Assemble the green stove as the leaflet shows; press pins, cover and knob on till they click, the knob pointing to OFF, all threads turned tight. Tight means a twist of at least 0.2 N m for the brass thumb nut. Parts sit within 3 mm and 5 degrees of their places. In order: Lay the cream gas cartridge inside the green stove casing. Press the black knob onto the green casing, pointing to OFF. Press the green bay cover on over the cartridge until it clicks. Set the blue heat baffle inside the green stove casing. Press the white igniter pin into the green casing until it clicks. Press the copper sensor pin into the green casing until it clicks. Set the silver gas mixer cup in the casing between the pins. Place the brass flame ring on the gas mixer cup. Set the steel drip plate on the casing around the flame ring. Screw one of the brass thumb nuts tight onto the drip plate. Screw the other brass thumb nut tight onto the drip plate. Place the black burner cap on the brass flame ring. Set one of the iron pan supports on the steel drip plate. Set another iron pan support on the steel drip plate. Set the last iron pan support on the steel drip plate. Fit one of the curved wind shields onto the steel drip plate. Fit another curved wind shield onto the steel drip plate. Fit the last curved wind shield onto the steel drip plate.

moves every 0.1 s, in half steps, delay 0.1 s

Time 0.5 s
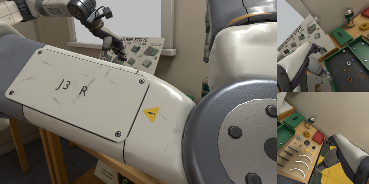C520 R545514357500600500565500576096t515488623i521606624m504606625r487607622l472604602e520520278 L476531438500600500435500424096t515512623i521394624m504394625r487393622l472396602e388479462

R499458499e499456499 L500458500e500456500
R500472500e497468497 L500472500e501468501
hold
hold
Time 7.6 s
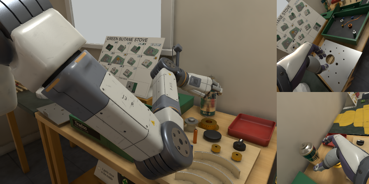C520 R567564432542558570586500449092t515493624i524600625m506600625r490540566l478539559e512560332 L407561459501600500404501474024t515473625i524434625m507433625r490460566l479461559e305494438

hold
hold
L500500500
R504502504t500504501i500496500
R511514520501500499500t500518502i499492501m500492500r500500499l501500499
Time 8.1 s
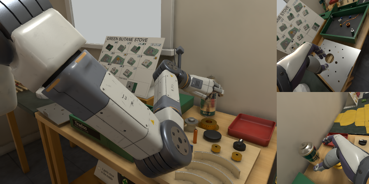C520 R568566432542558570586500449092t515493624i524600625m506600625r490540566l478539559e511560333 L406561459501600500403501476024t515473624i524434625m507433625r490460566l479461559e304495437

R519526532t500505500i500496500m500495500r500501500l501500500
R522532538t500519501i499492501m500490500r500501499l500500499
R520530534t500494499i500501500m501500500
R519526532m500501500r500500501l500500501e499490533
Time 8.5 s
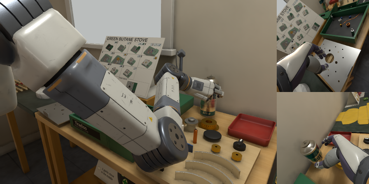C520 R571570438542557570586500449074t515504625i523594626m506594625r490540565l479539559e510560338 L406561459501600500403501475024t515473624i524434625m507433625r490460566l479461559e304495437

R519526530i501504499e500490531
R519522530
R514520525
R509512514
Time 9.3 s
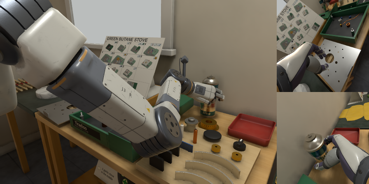C520 R575576446542557570586500449081t515499625i524595625m506595625r490540566l479539560e509558346 L406561459501600500403501475024t515473624i524434625m507433625r490460566l479461559e304495437

R500500500t500504500i500495500m500495500
Ri500495500
Rt500503500i500495500m500495500
Rt499503500i500495500m500495500
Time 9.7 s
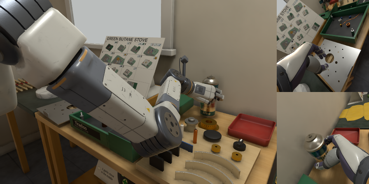C520 R575576446542557570586500449073t516502625i524591625m506590625r490540566l479539560e509558346 L406561459501600500403501475024t515473624i524434625m507433625r490460566l479461559e304495437

Rt499503500i500495500m500495500
Rt500503500i500499500m500495500
Rt500503500m500495500
Rt500503500m501500500
Rt500503500
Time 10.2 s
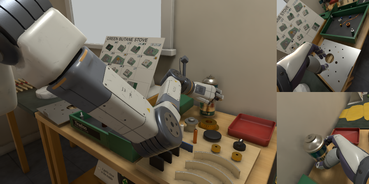C520 R575576446542557570586500449065t515506625i524587625m506585625r490540566l479539560e509558346 L406561459501600500403501475024t515473624i524434625m507433625r490460566l479461559e304495437

Rt500507500i499495500m500496499r500500499l500500499
Rt501519499i499489500m499488498r500500497l500500497
Rt502530496i499483499m499482497l501500497
Rt502531496r500500497
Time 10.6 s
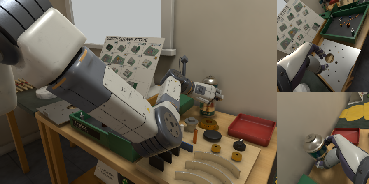C520 R575576446542557570586500449062t515507625i523585625m506584625r490540565l478539558e509558346 L406561459501600500403501475024t515473624i524434625m507433625r490460566l479461559e304495437

Rt502533494i499484498m500483496r500500497l501501498
R499486496l501501498
R494464492r500500497l500500498
R486434483500498500500r500500497l500500498
R476410476497496500500e522488477
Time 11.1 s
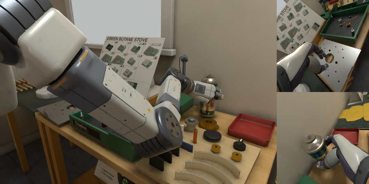C520 R575574445542557570586500449060t514508624i524583625m506583625r490540561l479540555e510558346 L406562459500600500403500475024t515473624i524434625m507433625r490460566l479461559e304495437

R467412471490480504500t504533494r500501497l500501498
R462430473479460507500
R459454476470444507500
R457468481466436506500r500501498l500501498e552456436
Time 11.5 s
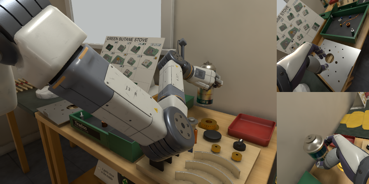C520 R569559440532563571592499460060t514508624i524583625m506583625r490541558l478541553e515555339 L406561459501600500403501475024t515473624i524434625m507433625r490460566l479461559e304495437

R457474483466434503500e552448442
R456476485466434500500e548444452
R455476486466434495500r499502499
R455478486466434492500
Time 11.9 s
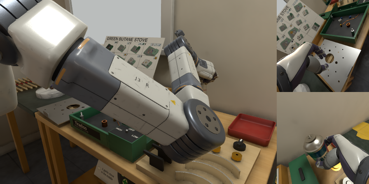C520 R560555436501579561600497502060t515508624i524583625m506583625r490542556l478542551e525546328 L406561459501600500403501475024t515473624i524434625m507433625r490460566l479461559e304495437

R455478486467434488500
R453478488467436485500
R453480488470436482500
R452484486473436479500
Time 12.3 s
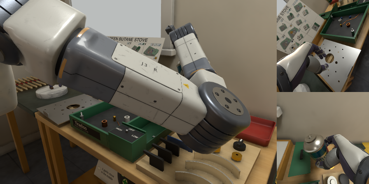C520 R550551433486591539589494545060t515508624i524583625m506583625r489543556l478542551e531537324 L406561459501600500403501475024t515473624i524434625m507433625r490460566l479461559e304495437

R452490483477438475500
R452496481479438473500
R455502478483438472500
R453508476487438470500
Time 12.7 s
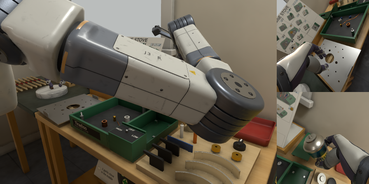C520 R541550429490598517561493579060t515508624i524583625m506583625r489543556l478542551e534531322 L406561459501600500403501475024t515473624i524434625m507433625r490460566l479461559e304495437

R453516474488440469500
R455520472493442468500
R456522471495442468500
R453524468500442469500
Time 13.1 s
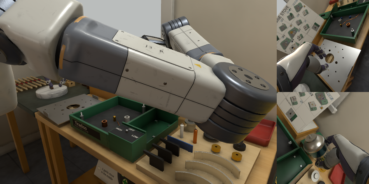C520 R532553423506599508522491597060t516508624i524584625m506583625r489543556l478542551e535527316 L406561459501600500403501475024t515473624i524434625m507433625r490460566l479461559e304495437

R454526466504442467500
R454526466507442467500
R456526465508442469500
R456526465512440470500
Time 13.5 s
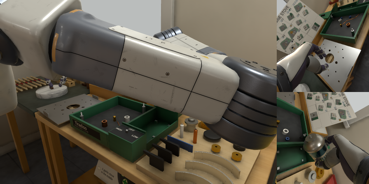C520 R524558417524596516481488597060t516508624i524584625m506583625r489543556l478542551e536523306 L406561459501600500403501475024t515473624i524434625m507433625r490460566l479461559e304495437

R457528464517442472500
R457528464520442474500
R462524468518448479500t500533495
R469520472517456483500
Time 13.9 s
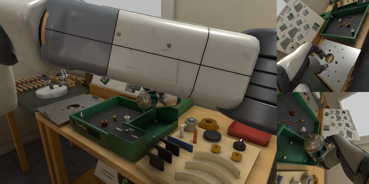C520 R516563411531588537442487580060t517508624i524584625m506583625r489543556l478542551e536512296 L406561459501600500403501475024t515473624i524434625m507433625r490460566l479461559e304495437

R480512483513472490500
hold
hold
hold
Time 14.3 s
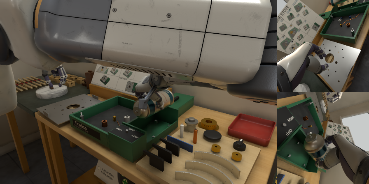C520 R512566408529581551425486565060t516508625i524583625m506583625r489543556l478542551e536506293 L406561459501600500403501475024t515473624i524434625m507433625r490460566l479461559e304495437

R499522501503498497500
R497544500506498494500
R497562500506498494500
R497562500
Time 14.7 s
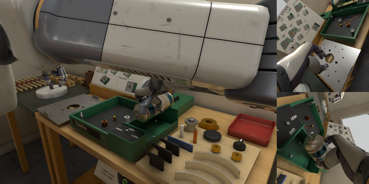C520 R511572408530579553424486564060t516508625i524583625m506583625r489543556l478542551e535511293 L406561459501600500403501475024t515473624i524434625m507433625r490460566l479461559e304495437

R500562500t499533494
R499556499
R500534500
hold
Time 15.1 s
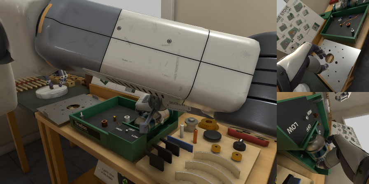C520 R511582408530579554424486564060t515508625i524583625m506583625r489543556l478542551e534517294 L406561459501600500403501475024t515473624i524434625m507433625r490460566l479461559e304495437

hold
R499496499
hold
hold
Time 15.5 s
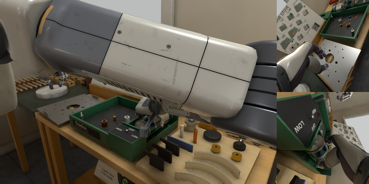C520 R511584408530579554424486564060t515508625i524583625m506583625r489543556l478542551e534518295 L406561459501600500403501475024t515473624i524434625m507433625r490460566l479461559e304495437

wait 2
R500500500
R500504500
R500506500
R500508500
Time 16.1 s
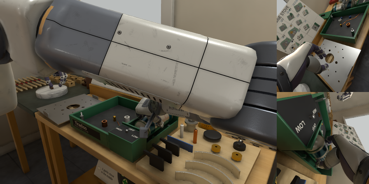C520 R511585408530579554424486564060t515508625i524583625m506583625r489543556l478542551e534518295 L406561459501600500403501475024t515473624i524434625m507433625r490460566l479461559e304495437

R500508500
R499510499
R499506499
hold
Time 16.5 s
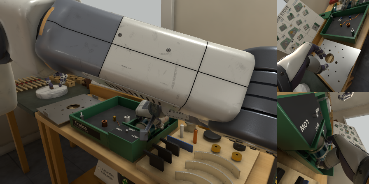C520 R511587408530579554424486564060t515508625i524583625m506583625r489543556l478542551e534519295 L406561459501600500403501475024t515473624i524434625m507433625r490460566l479461559e304495437

R500502500
hold
R500500500
R500498500500500500500
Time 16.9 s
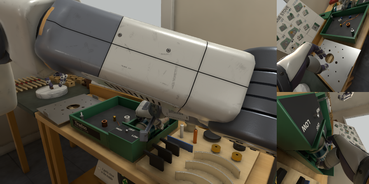C520 R511587408530579554424485564060t515508625i524583625m506583625r489543556l478542551e534519295 L406561459501600500403501475024t515473624i524434625m507433625r490460566l479461559e304495437

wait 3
R499500501t500529496i500487499m500486498
Rt500512500i500495500m500494500
R499500499t500499500i500501500m500501500 L499500499
Rt500497500i499503500m500503500
Rt500496500i500505500m500505500
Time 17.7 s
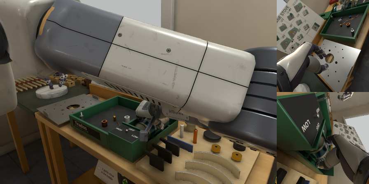C520 R511587408530579554424485564062t515506625i524584625m506583626r489543556l478542551e534519295 L406561459501600500403501475024t515473624i524434625m507433625r490460566l479461559e304495437

Rm500505500 L500500500
R500500500t500497500i500503500
R501486499t500496500m500503500
R506468497499500499500t500495499m500503499
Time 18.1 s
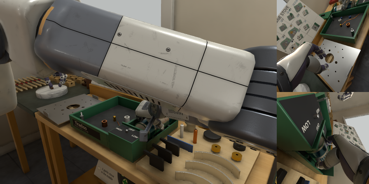C520 R511587408530579554424485564067t515505625i524587626m506586626r489543556l478542551e534519295 L406561459501600500403501475024t515473624i524434625m507433625r490460566l479461559e304495437

R507446496i500503499
R507434493t500501500i500501500r500498504l500499503
R507432493t500503500r500499503
R506442494t500504500i500499500r500498507l501498506
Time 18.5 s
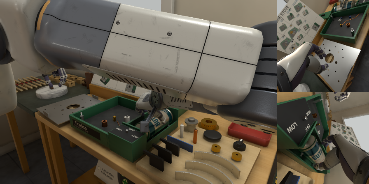C520 R512576407531579554424486564073t515501624i524590625m506589625r490542557l478541552e535509293 L406561459501600500403501475024t515473624i524434625m507433625r490460566l479461559e304495437

R503462497i500499500m501500501r500500504l501499503
Rr500500504l500500503
Rr500500502l500500502
Rr500500502
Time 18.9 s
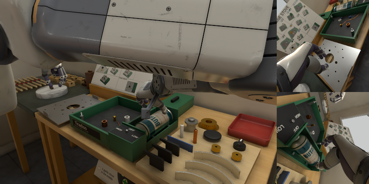C520 R513570406531579553424486564070t515504624i524589625m506589625r490542562l478540556e535505292 L406561459501600500403501475024t515473624i524434625m507433625r490460566l479461559e304495437

Rr500500502
R508494497499500501500t500510500i500490500m500491500r500499502l501499502
R527480490493500504500t500513500i500487500m500488500
R547468481489498506500t500513500i500488500m500488500
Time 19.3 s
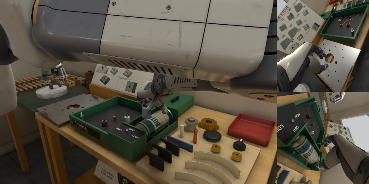C520 R514569406530579553424486564061t515509624i524584625m507585626r490541565l478539559e535505292 L406561459501600500403501475024t515473624i524434625m507433625r490460566l479461559e304495437

R563474473483498509500t500511500i500488500m500487500
R575486467482498510500t500509500i500488500m500487500
R585494465479500513500t500509500i500490500m500492500
R599496460475498514500t500508500m500494499
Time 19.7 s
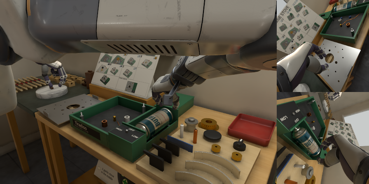C520 R527565400525586544424489564031t515523624i524568625m507569626r490540566l479539560e535496290 L406561459501600500403501475024t515473624i524434625m507433625r490460566l479461559e304495437

R616498451470498516500t500504499i499497499m499496498
R625498447468500519500t500501500i500499500m500498500
R630498445468500519500t501506498i499496499m500497499l500500499
R632498445465502519500t502517496i499491498m500492498r500500497l501501498
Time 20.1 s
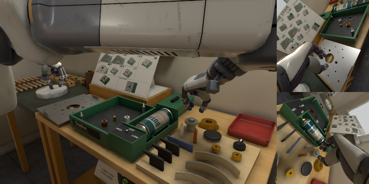C520 R549565391514595526425493566021t515528624i523564625m506565625r490540566l479539560e535497290 L406561459501600500403501475024t515473624i524434625m507433625r490460566l479461559e304495437

R631504444466502517500t500502500i500499500m500499500r501500500l501500500
R617522450468502516500t499495502i501504501m500503501r500500501l500500501
R597544458472502514500
R561560475480502509500
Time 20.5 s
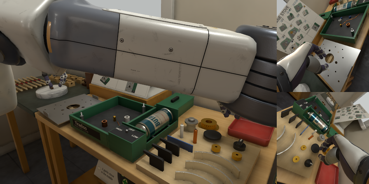C520 R575568379501600504426498567018t515530624i524564625m506564625r490540566l478539560e538516307 L406561459501600500403501475024t515473624i524434625m507433625r490460566l479461559e304495437

R527566490
R506548497496500499500
hold
hold
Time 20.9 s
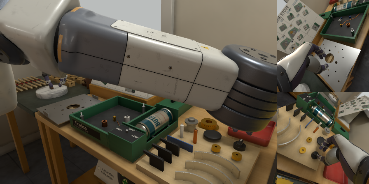C520 R578577377500600500426499567021t515529625i524565625m506565625r490540566l478539560e537520313 L406561459501600500403501475024t515473624i524434625m507433625r490460566l479461559e304495437

hold
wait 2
R501524501500498500500
R501546504e499516521
R501558504499498501500e496520527
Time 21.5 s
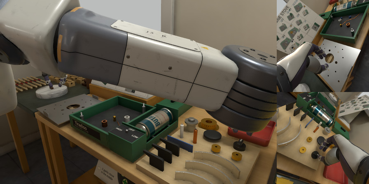C520 R578578377500600500426500567021t515529625i524565625m506565625r490540566l478539560e537521313 L406561459501600500403501475024t515473624i524434625m507433625r490460566l479461559e304495437

R501550504e496514521
R500532500e497510511
hold
hold
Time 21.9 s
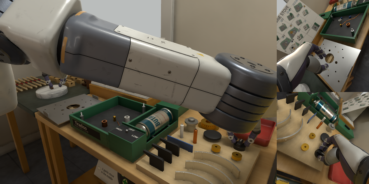C520 R578588378499600500425500566021t515529625i524565625m506565625r490540566l478539560e537524318 L406561459501600500403501475024t515473624i524434625m507433625r490460566l479461559e304495437

hold
Rm500500501
hold
Rt500506500i500495500m500496501
Rm500495500
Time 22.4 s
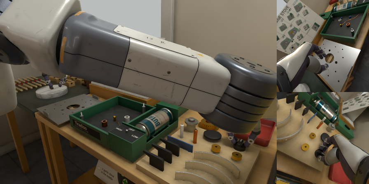C520 R578588378500600500425500566021t515529625i524565625m506564625r490540566l478539560e537524317 L406561459501600500403501475024t515473624i524434625m507433625r490460566l479461559e304495437

Rt500506500i500495500m500495500
Rt500500499i500495500m500494500
Ri500499500m500495500
Rm500495500
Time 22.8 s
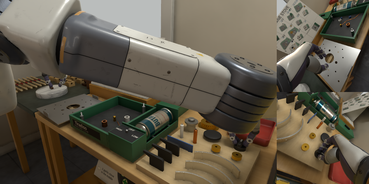C520 R578588378500600500425500566012t515532625i524560626m506558626r490540566l478539560e537524317 L406561459501600500403501475024t515473624i524434625m507433625r490460566l479461559e304495437

Rt500501500m500494500
Rt500505499i499496499m500498499
Rt501515496i498491498m499495497r500500498l501501498
Rt502525491i498487496m499492494r500500497
